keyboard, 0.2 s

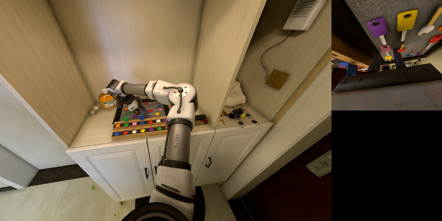R -121 428 526, 57 81 12, -20 -1 98, 34. Base. Head -12 38. Camera 457, 0 61 79, 100 0 0

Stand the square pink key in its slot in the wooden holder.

> f3
